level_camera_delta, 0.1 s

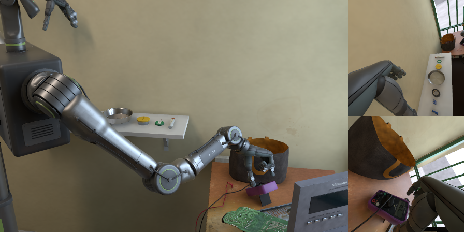R 359 776 1246, 30 91 -29, 82 -9 56, 62, tips 18 1 148, 18 110 149, 7 52 88, -11 48 79, -25 46 71. L -509 228 1634, 0 100 0, -80 0 -60, 114, tips 18 13 147, 25 -124 148, 5 -124 149, -15 -125 145, -33 -123 122. Camera 889, 0 38 93, 100 0 0

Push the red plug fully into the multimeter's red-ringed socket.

R503507499500500500499t500500500i500500500m500500499r500500500l500500500 L500500500500500500500
